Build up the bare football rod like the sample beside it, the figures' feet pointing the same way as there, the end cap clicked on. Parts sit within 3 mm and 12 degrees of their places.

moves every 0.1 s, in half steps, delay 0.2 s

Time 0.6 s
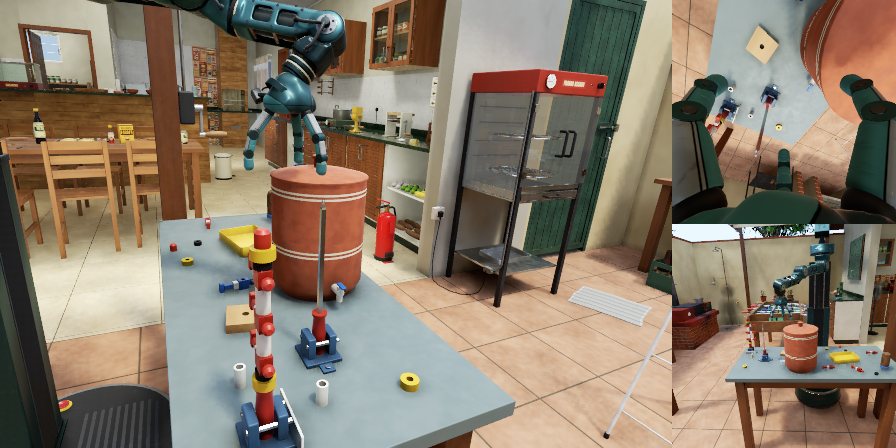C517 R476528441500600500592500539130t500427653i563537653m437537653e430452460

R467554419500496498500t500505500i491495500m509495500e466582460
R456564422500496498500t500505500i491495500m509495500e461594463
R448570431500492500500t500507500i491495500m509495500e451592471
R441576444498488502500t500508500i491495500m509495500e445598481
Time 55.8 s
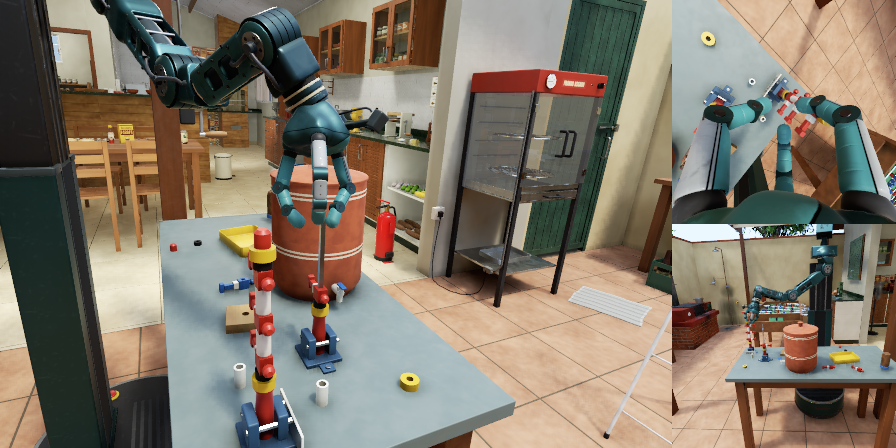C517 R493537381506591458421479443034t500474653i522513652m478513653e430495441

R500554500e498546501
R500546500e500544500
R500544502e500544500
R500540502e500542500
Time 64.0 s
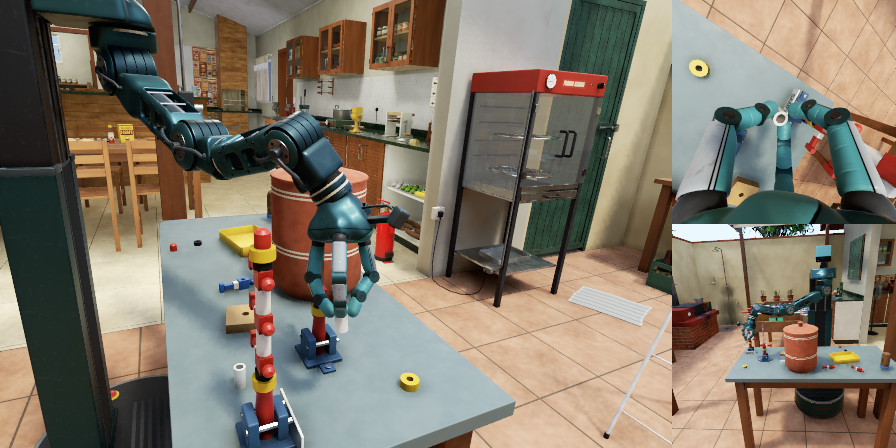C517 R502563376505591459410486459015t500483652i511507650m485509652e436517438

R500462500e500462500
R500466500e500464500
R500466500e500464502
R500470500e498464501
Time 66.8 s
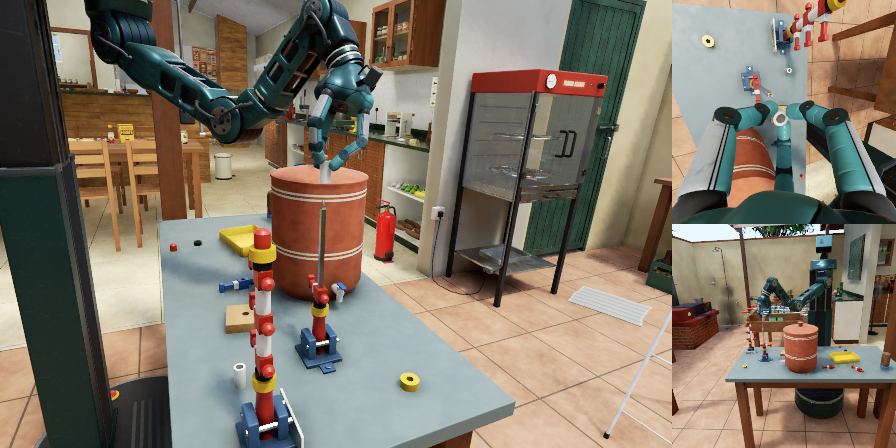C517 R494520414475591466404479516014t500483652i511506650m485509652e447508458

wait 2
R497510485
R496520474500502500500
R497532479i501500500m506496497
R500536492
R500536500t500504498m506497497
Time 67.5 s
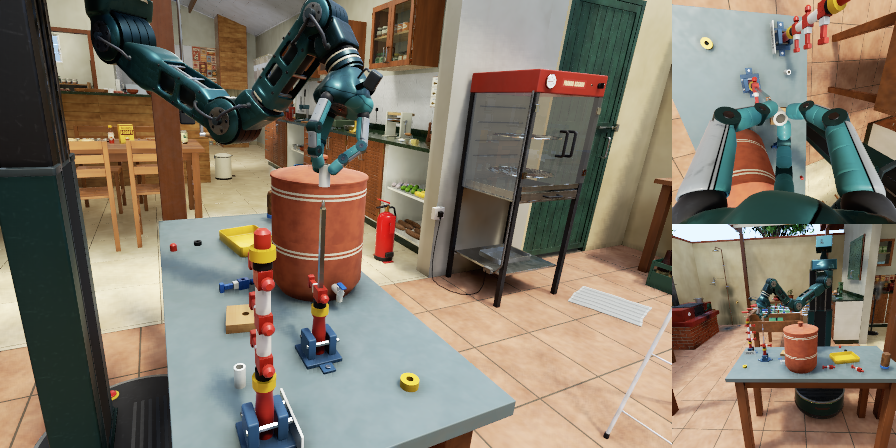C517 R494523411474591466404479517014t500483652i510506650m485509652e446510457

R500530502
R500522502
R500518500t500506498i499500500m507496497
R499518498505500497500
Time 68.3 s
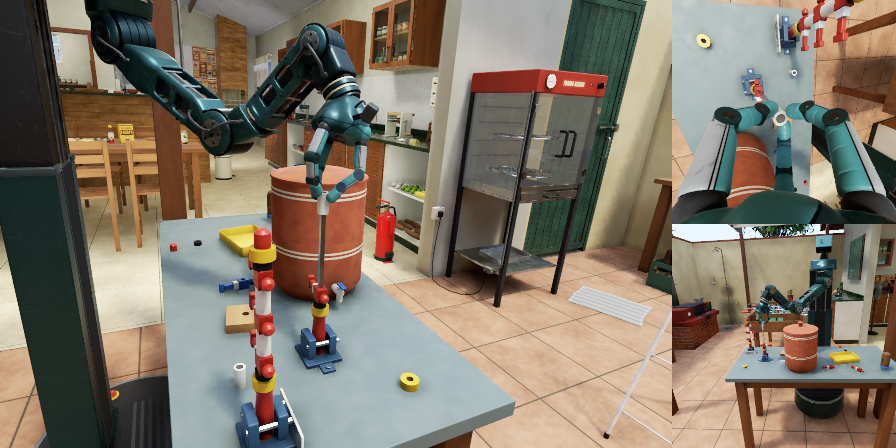C517 R494534411478593470403482516014t500483652i510506650m485509652e442516456

R496536493530500477500t500503499i502501501
R496536493530500477500
R495536495530500477500i502501501m504497498
R495534495530500477500t500503499m504497498
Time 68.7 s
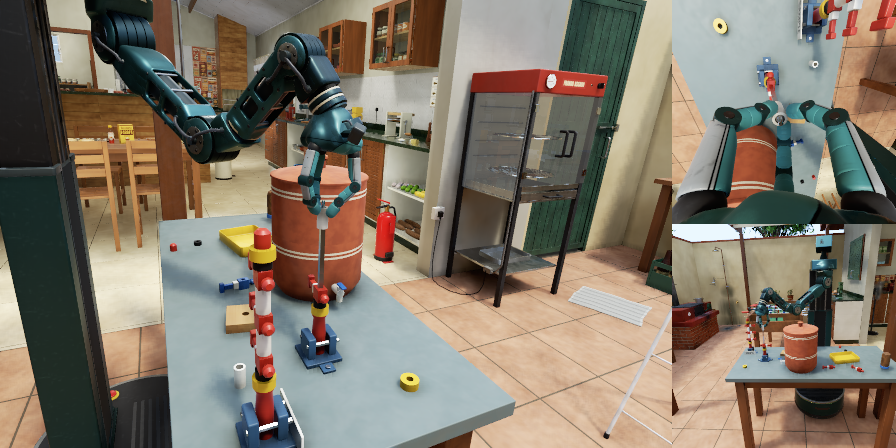C517 R493542410494600493401495513015t500483653i511507650m485509653e435520450

R495532495530500477500t500502499i502501501m503498498
R497530495532500477500
R497530497532500477500
R497530497531500475500t500504499m504497499
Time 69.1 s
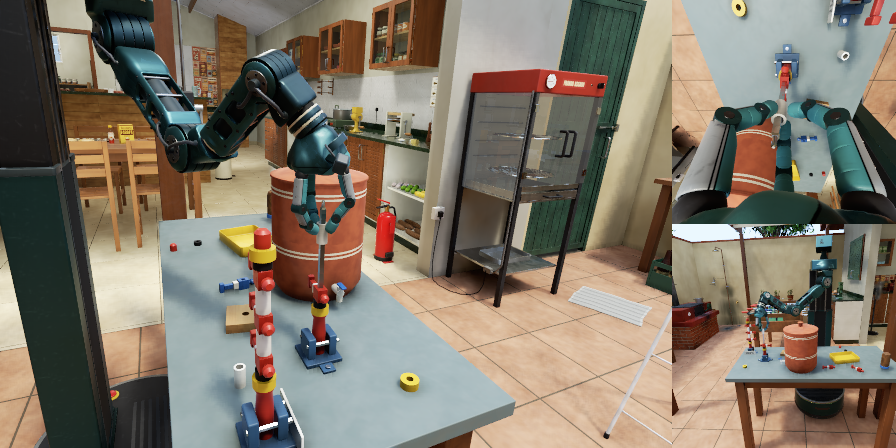C517 R493548410509599512401507513017t500482653i513507651m485509652e427523445

R495528495530500477500t500505498i498499499m505496498
R495528495530500477500
R497528497528500480500t500504498m505496497
R497540497518502486500t500503499i501500500m504497498
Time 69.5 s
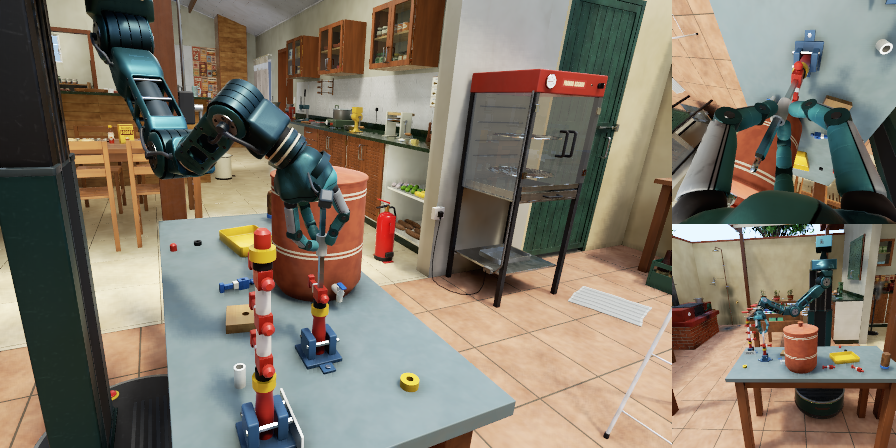C517 R493554409524591534403520516016t500483653i513507651m485509653e420525441

R499548498508500492500m503497498
R500548500503500497500t500503499
R500542500
R500532500
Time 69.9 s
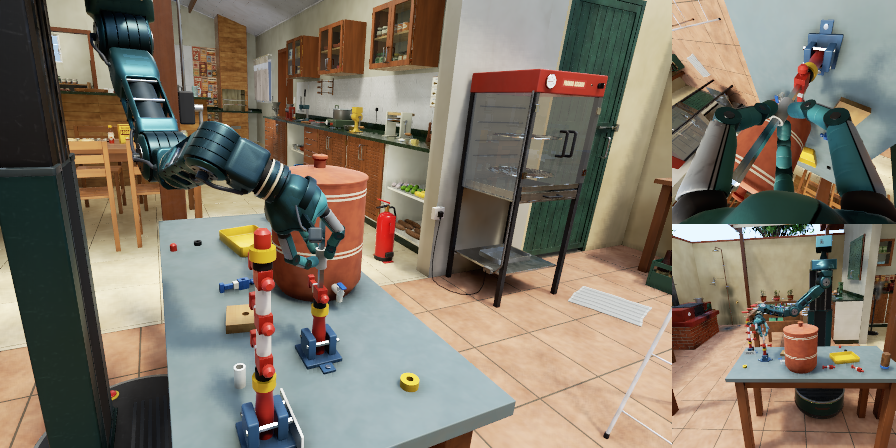C517 R493562409533584544406527519017t500482653i513507651m485509652e418526440

R500524500t500502499m503498499
R500512500t500501500m501499500
Rt500499500m499500500
Rt500499500i501501500
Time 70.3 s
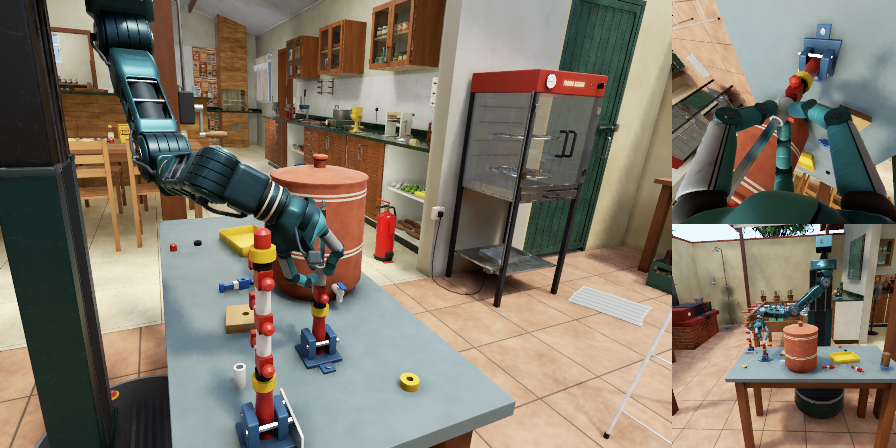C517 R493568409533584544406527519017t500482653i513507651m484509653e417526440

Rt500498500i502501500m498501500
Rt500497500i503502500m498501500
Rt500496500i504502500m496502500
Rt500496500i504502501
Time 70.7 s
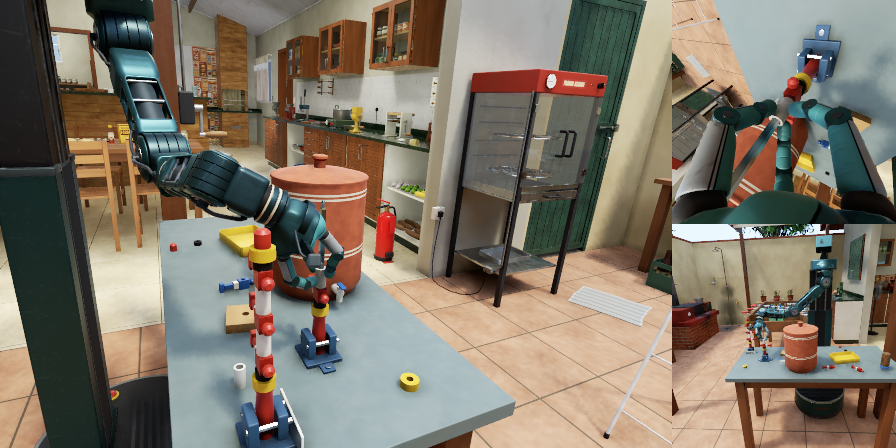C517 R493568409533584544406527519021t500480653i515508651m482510653e417526440

Ri504502501
Rt500499499i503502501
Ri502501501
hold
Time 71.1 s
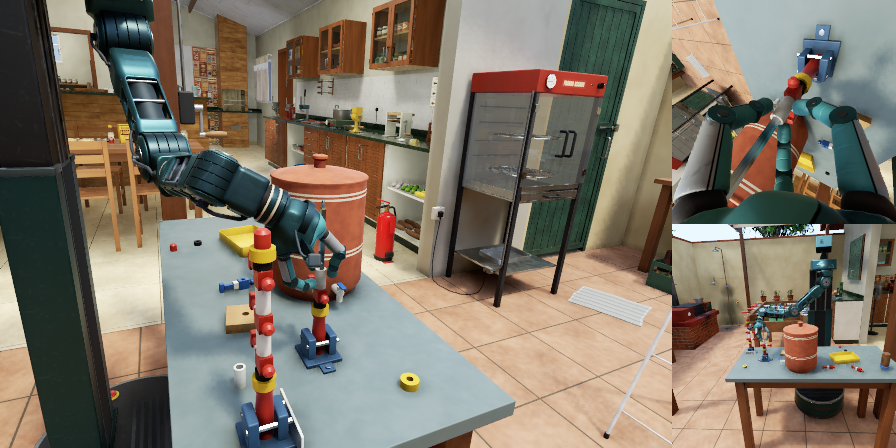C517 R493568409533584544406527519030t500476652i520511652m479512653e417526440

hold
R485488484t500499500i502501500m499501499
R472476473499498498500t500497500i503502500m497501500
R452470478494494492500t500494500i506503500m495503500
R439474504487486486500
R431488545479476478500
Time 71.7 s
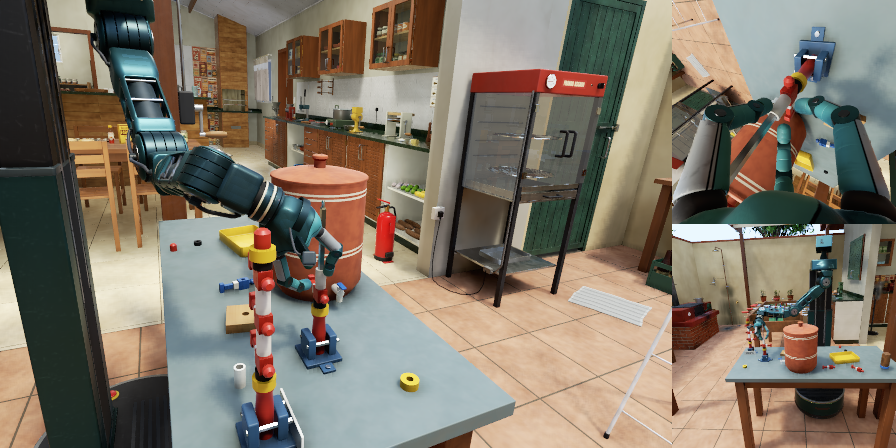C517 R488565405534584543406529517036t500473652i523513652m477513652e415527438

R434502578471470474500
R433510597469468474500
R435510599467466474500
R435510599467464474500
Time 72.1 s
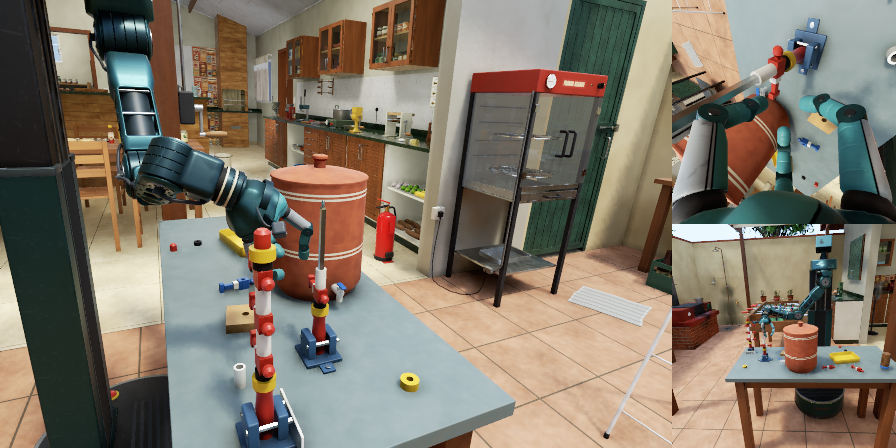C517 R476564415540585535410544497043t500470652i526515652m474515653e402542452

R437512600467462475500
R442510603468462480500
R449508607467460482500
R453508608469458484500
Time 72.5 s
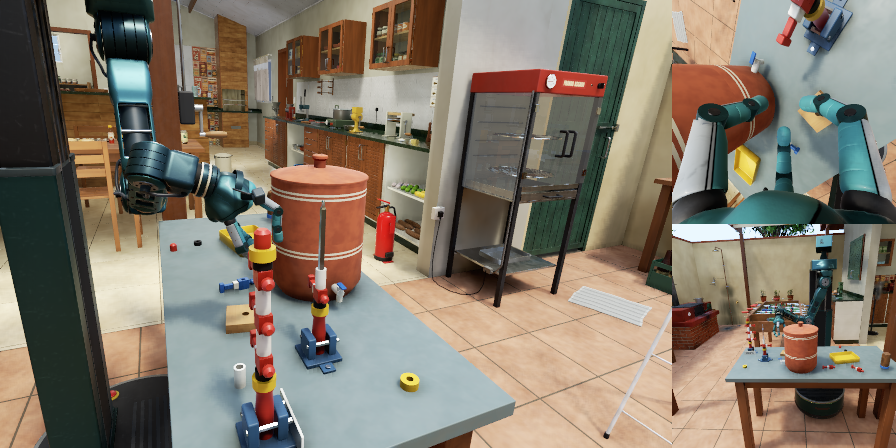C517 R462565435548584525424554464043t500470652i526515652m474515653e391552470

R457508609468456486500
R463508610470456489500
R466506613471454491500
R471506612473454493500
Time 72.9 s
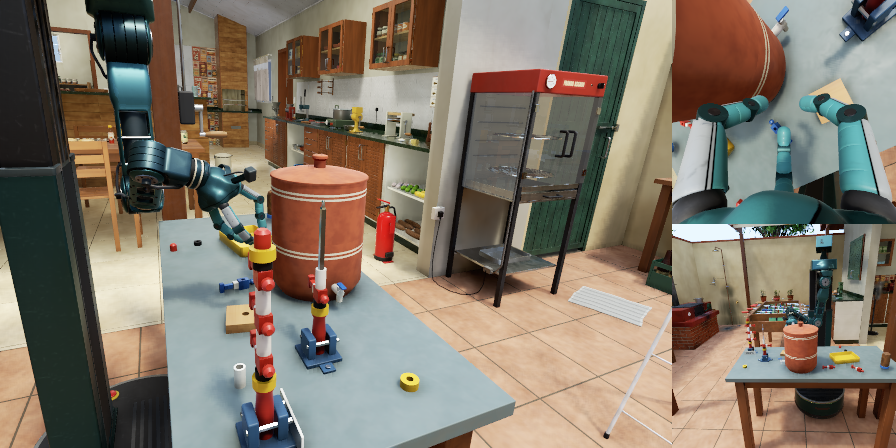C517 R453567457551584519445549432043t500470652i526515652m474515653e382556487

R476506614472452495500
R482508615474450496500
R486510616474450498500
R490512615475452500500
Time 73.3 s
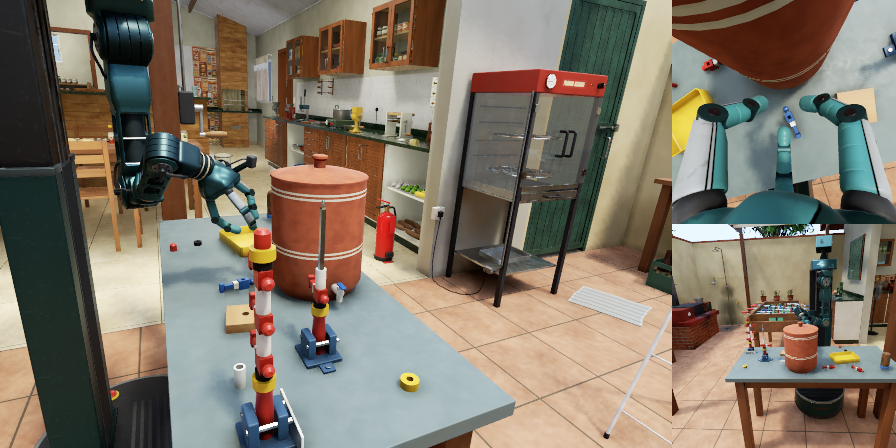C517 R447568480549585517473534410043t500470652i526515652m474515653e373555497

R497516614477452501500
R503522614479450501500
R510526612479450503500
R518530611480452505500
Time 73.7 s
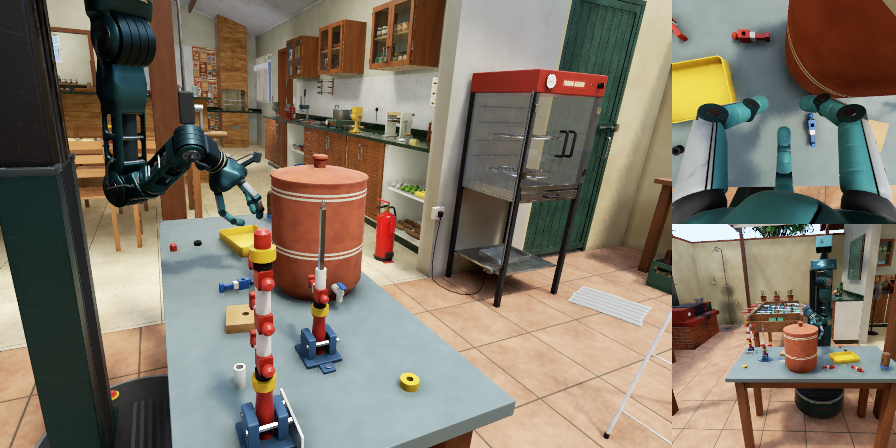C517 R445571504543589517506516402043t500470652i526515652m474515653e368555495

R522534610482452506500
R527538609484452508500
R529540608485452509500
R534540607487454511500
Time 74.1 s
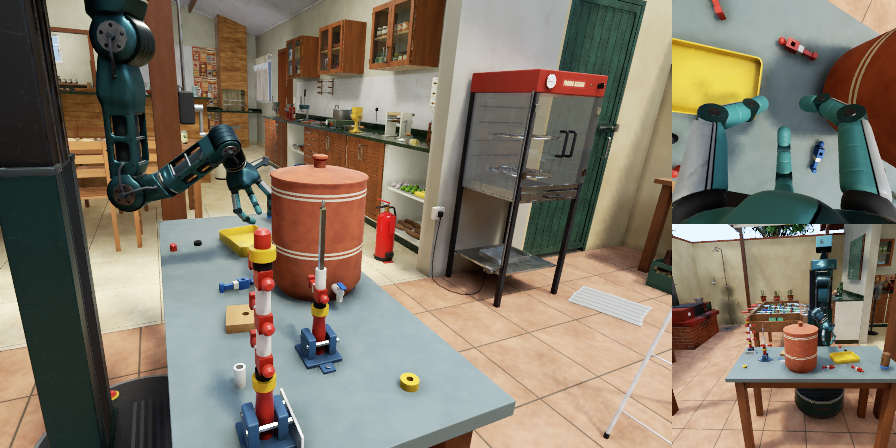C517 R448577526534593517539503408043t500470652i526515652m474515653e380556492

R536542606487454511500
R536544604489454510500
R535544601491454510500
R533540594493458511500
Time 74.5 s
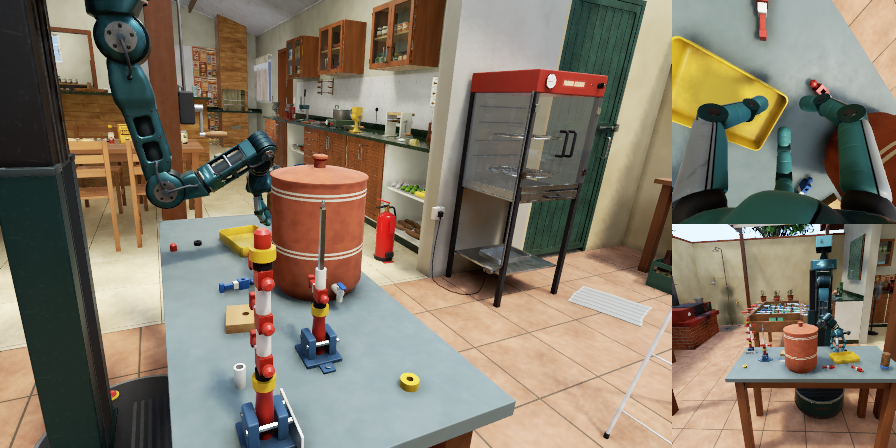C517 R454586548521596516567497426043t500470652i526515652m474515653e400553502

R531534586496462509500
R521526565498470508500
R514516543499480504500
R505508520
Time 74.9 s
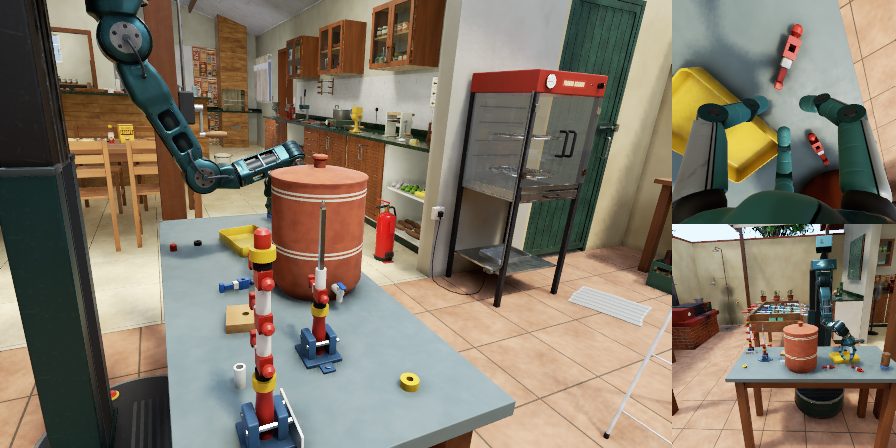C517 R460594567510598516585500448043t500470652i526515652m474515653e415544515

R501502504500498500500
hold
hold
R500500500
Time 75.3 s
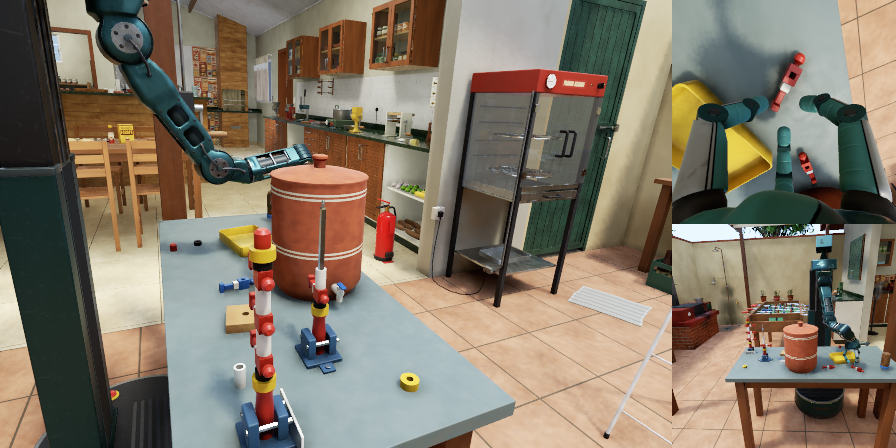C517 R461596570507598516589501454043t500470652i526515652m474515653e418542517

hold
hold
R501516502
R501534502
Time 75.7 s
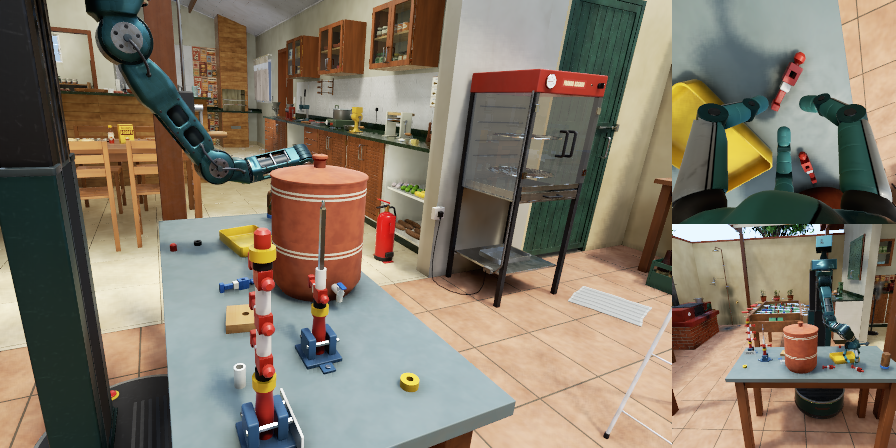C517 R461596570507598516588501453043t500470652i526515652m474515653e418542517

R503544505
R504544507t500502500i498499500m503498500
R502534507t500508500i493496500m507496500
R501522502t500511500i490494500m511494500
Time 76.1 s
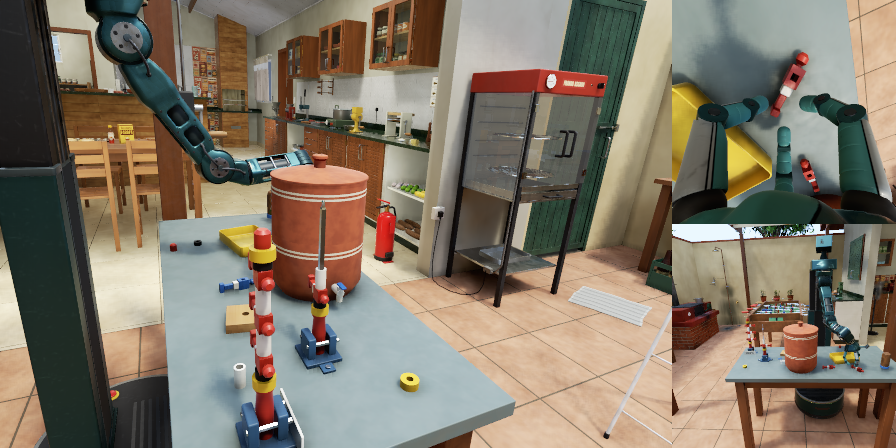C517 R462603571507599516589501453043t500470652i526515652m474515653e419541518

R502512500t500511500i490494500m510494500
R502504500t500502499i496498498m504498498
Rt500506498i492495496m508495496
Rt500509496i489494494m511494494
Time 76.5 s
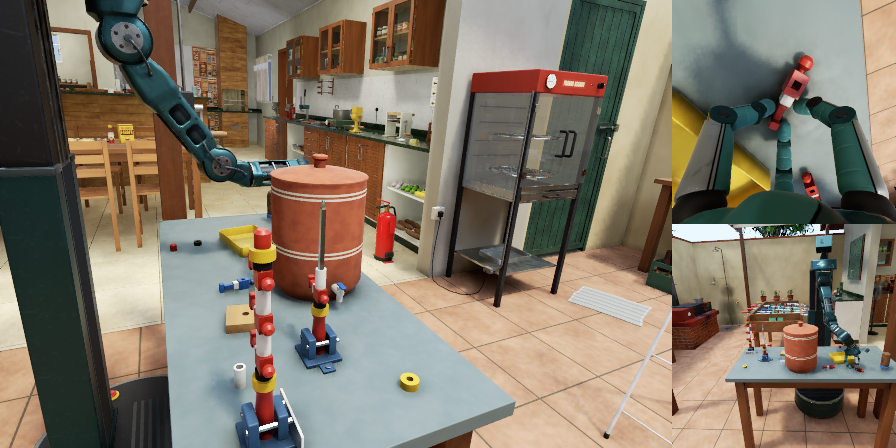C517 R462607572507598516589501453020t500481652i516509653m485509653e419541519

Rt500509497i490494496
hold
Rt500508497m507496497
Ri497498499
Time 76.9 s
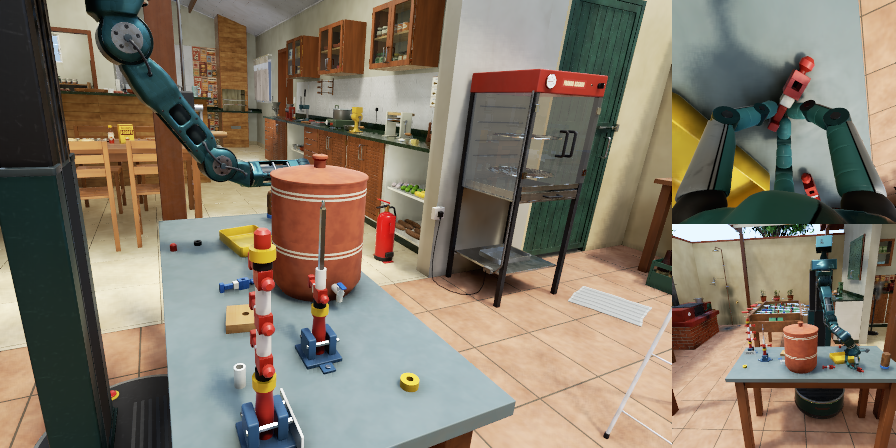C517 R462607572507598516588501453009t500482652i508505648m490506650e419541519

R498498500t500509496m507496496
R497484497i497498498
R498466493t500510496
R500436490500506498500
